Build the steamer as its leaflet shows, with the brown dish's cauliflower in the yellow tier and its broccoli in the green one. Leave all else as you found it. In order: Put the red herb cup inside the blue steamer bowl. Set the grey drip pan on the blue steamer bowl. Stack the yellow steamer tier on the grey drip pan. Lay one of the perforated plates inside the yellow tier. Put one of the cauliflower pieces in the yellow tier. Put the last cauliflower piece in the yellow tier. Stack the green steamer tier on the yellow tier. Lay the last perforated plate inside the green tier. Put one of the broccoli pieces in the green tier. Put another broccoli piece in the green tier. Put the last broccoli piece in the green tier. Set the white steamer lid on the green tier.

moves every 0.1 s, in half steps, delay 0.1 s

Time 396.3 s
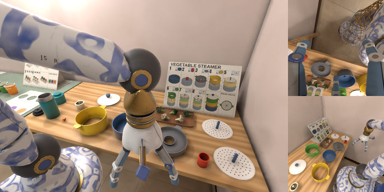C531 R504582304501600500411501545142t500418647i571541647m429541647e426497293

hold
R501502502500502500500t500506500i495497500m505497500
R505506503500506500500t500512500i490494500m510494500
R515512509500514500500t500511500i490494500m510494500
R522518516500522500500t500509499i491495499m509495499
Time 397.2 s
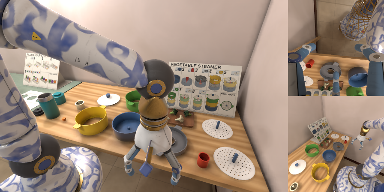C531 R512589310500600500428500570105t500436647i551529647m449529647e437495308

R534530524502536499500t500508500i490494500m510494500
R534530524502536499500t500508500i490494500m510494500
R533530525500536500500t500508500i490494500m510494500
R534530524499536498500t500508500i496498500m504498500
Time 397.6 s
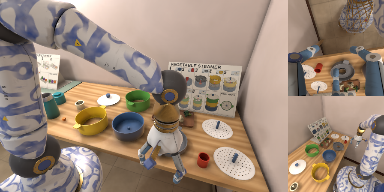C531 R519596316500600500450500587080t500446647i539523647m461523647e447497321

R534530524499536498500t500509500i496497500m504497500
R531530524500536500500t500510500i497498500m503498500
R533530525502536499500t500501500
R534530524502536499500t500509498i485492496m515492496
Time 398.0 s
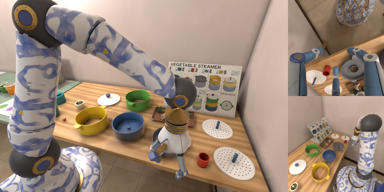C531 R527603321500600500476500597067t500456647i535520647m465520647e456502331

R533530522500536500500t500503500i499500500m501500500
R531528524500534500500t500505500
R526524520499530498500
R521520514499524498500
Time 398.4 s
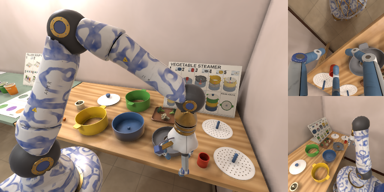C531 R534609326500600499502501600061t500460646i533519647m467519647e463508339

R516514510502516499500i501500500m499500500
R511508507502510499500
R505504503500506500500
hold
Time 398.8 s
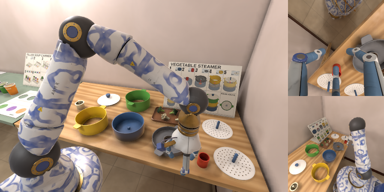C531 R536611328500600500512500599062t500461646i534519647m466519647e466510341

hold
hold
B501496504
B503485513
B505471524
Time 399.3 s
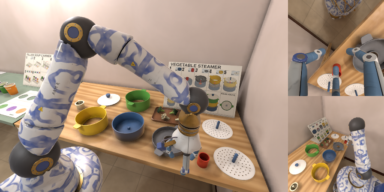C531 R537611329500600500511500599062t500461646i534519647m466519647e468510341

B508460533
B509455537
B509455537
B508460533
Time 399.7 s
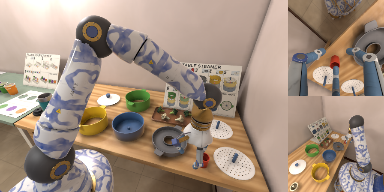C531 R551611335500600500501500600062t500461646i534519647m466519647e481510341

B506470525
B503484513
hold
hold
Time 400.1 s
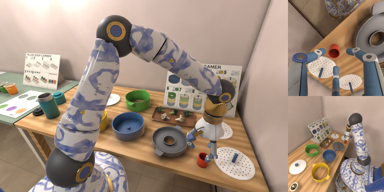C531 R559611340500600500494500600062t500461646i534519647m466519647e488510342

hold
hold
hold
R500502500
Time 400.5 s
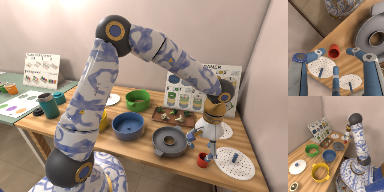C531 R559611340500600500495500600062t500461646i534519647m466519647e487510342

R504512499
R508526497
R509546498
R508558497t500502500i497499500m503499500
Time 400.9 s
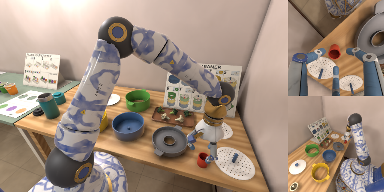C531 R560615340500600500495500600062t500461646i534519647m466519647e491513343

R503548498t500508500i492496500m508496500
R502528499t500512500i489494500m511494500
R500512500t500512500i489494500m511494500
Rt500508500i493496500m507496500
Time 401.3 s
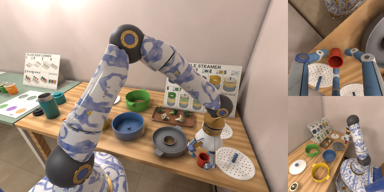C531 R561624340500600500494500600044t500470647i526515647m474515647e494516345

Rt500504499i494496498m506496498
Rt500507497i490494495m510493495
Rt500511495i486492492m515491492
Ri486493493
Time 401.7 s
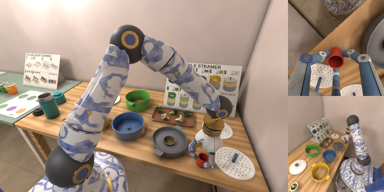C531 R561625340500600500494500600036t500473646i522512646m477513647e494516345

Rm514492494
Ri487493495
hold
hold
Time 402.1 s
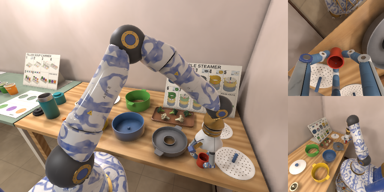C531 R561625340500600500494500600035t500474646i522513646m478513646e494516345

R498486501
R495472504
R481452512
R462438522e445466488
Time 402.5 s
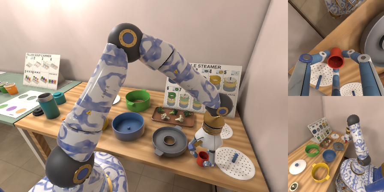C531 R560620340500600500495500600035t500474646i522513646m478513646e490512343

R439440535e428460483
R422450546t500512495i485491493m515491492e422460475
R411460552e421462468
R405470554m515491493
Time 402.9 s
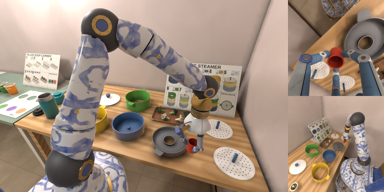C531 R545608349500600500495500600035t500474646i522512646m478513646e473504338

R405476554
R405480554498500501500
R405480557
R405480557
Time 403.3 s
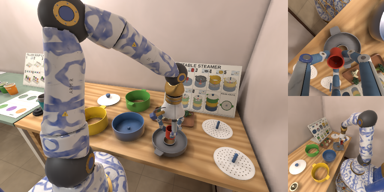C531 R524603361501600500495500600035t500474646i522512646m478513646e462498326

R405480554
R405480554
R404482555
R404488555
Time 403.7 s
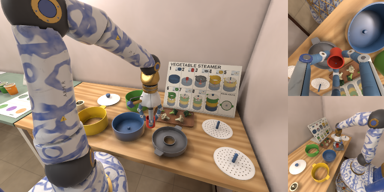C531 R503599374500600500495500600035t500474646i522512646m478513646e459496318

R406498556
R414512552
R434532539500500500500
R456548525e466510544
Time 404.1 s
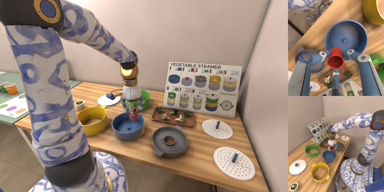C531 R484600385500600500495500600035t500474646i522512646m478513646e455497322

R477558513
R494560505
R502544499
R502524499
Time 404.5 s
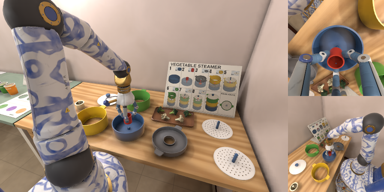C531 R480612388501600499495501600035t500474646i522512646m478513646e450500332

R500512500
hold
Ri485492493m514490493
R500500500
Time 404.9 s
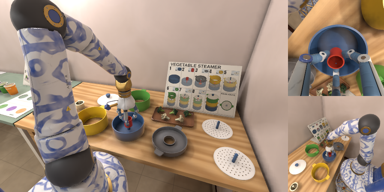C531 R480615388500600500495500600035t500474646i522512646m478513646e450500333

hold
hold
hold
R498510504
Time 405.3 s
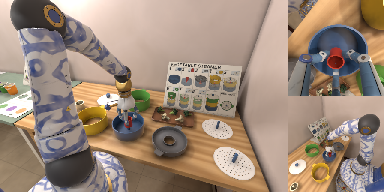C531 R480615388500600500495500600035t500474646i522513646m478512646e450500333

R496522508
R498530507
R498532501
R500526500
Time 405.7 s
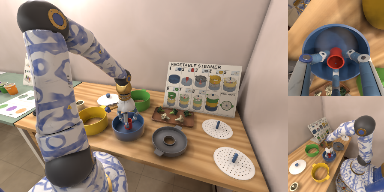C531 R479621389500600500495501600035t500474646i521513646m478512646e448502339

R500516500501500502500
hold
hold
R500500500
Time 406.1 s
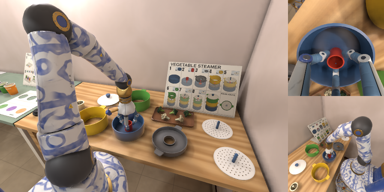C531 R479623389500600500495500600035t500474646i521513646m478512646e449503340

Ri486491494
Rt500509497i490493496m511493496
Rt500503499i496498499m504498499
R500498500t500499500i500501500m499500500
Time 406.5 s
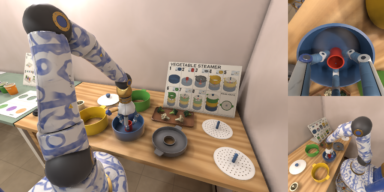C531 R479623389500600500495500600036t500474646i522513646m477513646e449503340

Rt500499500i501501500m499500500
Rt500498500i501501500m499501500
Rt500498500i502501500m499501500
Rt500494500i506503500m495503500
Rt500492500i508504500m493504500
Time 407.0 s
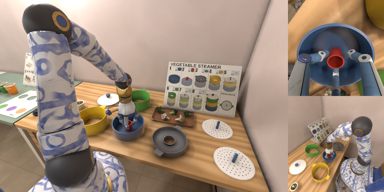C531 R479623389500600500495500600041t500471646i524514646m475514647e449503340

R500498500i507504500m493504500
R500488500
R500474500t500498500
R500456500i501501500
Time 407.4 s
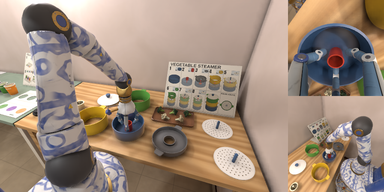C531 R479621389500600500495500600057t500463646i531518646m468518647e449502338

R503444498t500497500i503502500m498502500
R518452491500502500500t500492500i508504500m493504500
R538466483500504500500t500487500i512507500m488507500
R563480473500506500500t500483500i515508500m485509500
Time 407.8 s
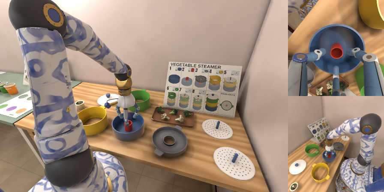C531 R482611388500600501496499600067t500458646i536521646m464521647e452499329

R581490464499508498500t500482500i516509500m484509500
R593496460499510498500t500482500i516509500m484509500e516504510
R595498459500510500500t500483500i516509500m484509500
R595500459500510500500t500481500i516509500m484509500
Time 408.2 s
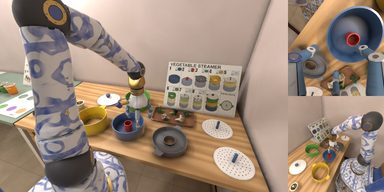C531 R500609379500600500502500600111t500436647i555532647m445532647e457499330

R596500458500510500500t500487501i514508500m486508500
R592502461499508498500
R584506462499508498500t500495500
R569512468499508498500t500498500
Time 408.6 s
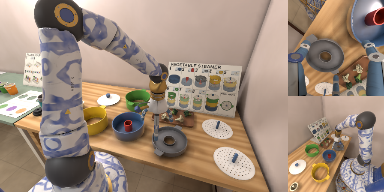C531 R520609370499600500509500600142t500420647i571541647m429541647e464502336

R553518476
R530520487502502499500t500501500
R513518495502502499500
R503510498499502498500
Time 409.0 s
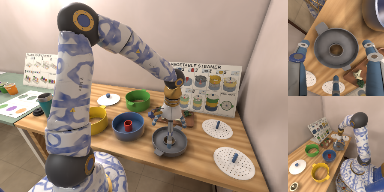C531 R530613365499600501512500599142t500418647i571541647m429541647e469504341

hold
hold
hold
Rt500498499i501501499m499501499
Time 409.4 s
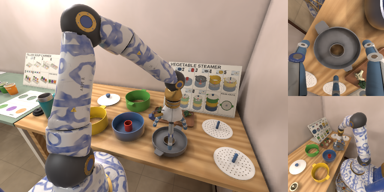C531 R530614365500600500513500599142t500418647i571541647m429541647e469504341

Rt500491495i508504495m492504495
Rt500481488i516509489m484510489
Rt500476483i521512484m479512484
Rt500480484i518511485m482510485
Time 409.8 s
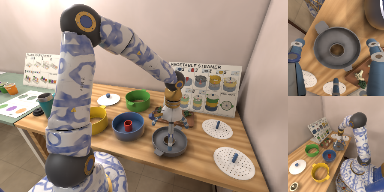C531 R530614365500600500513500599142t500401636i584549638m415549638e469504341

Rt500490490i511507490m489506490
Rt500497496
hold
hold
R501514502t500505504i495497503m505497503e501508514
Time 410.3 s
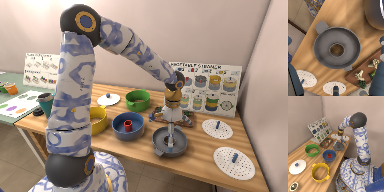C531 R530614365500600500513500599142t500391627i594555629m405554629e469504341

R502530506e507514525
R502548506t500505505m504498503e515520532
R501558502t500503502i496498503m504498503e520522532
R500548500t500502501i498499501m502499501e517518525
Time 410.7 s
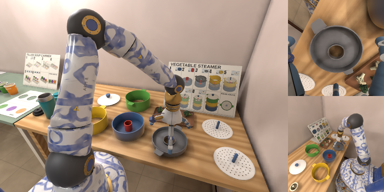C531 R531622366500600500513500599142t500396632i588551634m411551633e472509348

R500530500t500507505i493496505m507496505e511512514
R500514500t500511509i490494508m510495508e505506506
Rt500510508i490494508m510494508e501500502
Rt500510507i491494507m511494508
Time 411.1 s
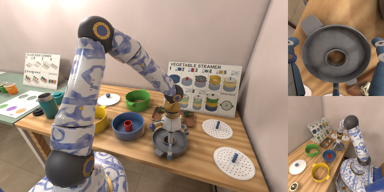C531 R531628366500600500512500599142t500405638i581547639m418547639e473510350

Rt500511507i499499501m507496505
Rt500507504i502501498m500501499
Rt500502500i490495504m510495504
Rt500508502i479488509m519488508
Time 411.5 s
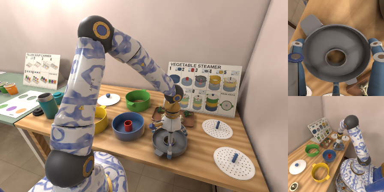C531 R531627366500600500513500599142t500411643i580546640m421546641e473510350

Rt500512503i472484510m526484509
Rt500513504i474487509
Rt500514505m524488508
hold
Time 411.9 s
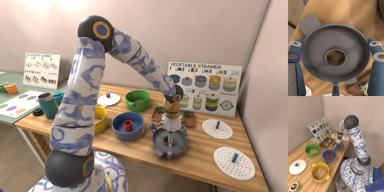C531 R531627366500600500513500599142t500411642i577543642m424543643e473510350

hold
R500492500500502500500
R498478501500506500500
R496462501500516500500
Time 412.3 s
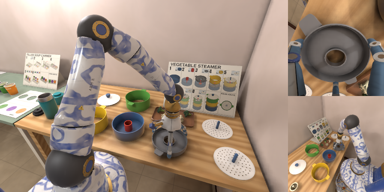C531 R531625367500600501515499599142t500411642i577543642m424543643e472509348

R490450503498526501500
R477444510498532501500
R467442516499536498500
R455450520499538498500e451482473
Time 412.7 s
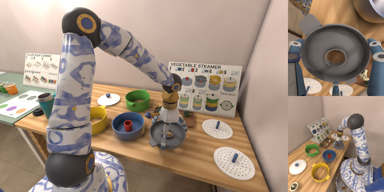C531 R526613369500600501537499593142t500411642i577543642m424543643e464504342

R446462522498536501500e453486476
R440472527498536501500
R437480527500538500500
R435486528500538500500
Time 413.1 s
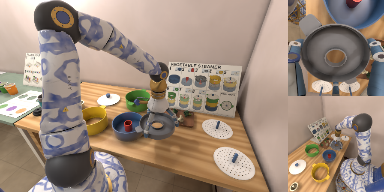C531 R513607374500600500562500578142t500411642i577543642m424543643e455501337

R435490528500536500500
R435494528498536501500
R435494528498538501500m522489508e461502495
R435496528500538500500e459504496
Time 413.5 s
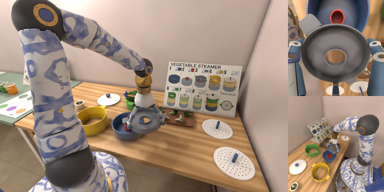C531 R499605381500600500582500557142t500411642i577543642m424543643e447501334

R434498526501536502500e459504496
R437500527501536502500e462506500
R441504526500534500500e461510502
R453510521500528500500e466512509
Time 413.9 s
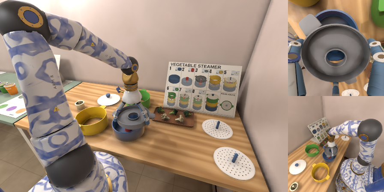C531 R485606387500600500595500532142t500411642i577543642m424543643e437503334

R466516514501522502500
R481514508501516502500
R492510503500508500500
R498506501500504500500
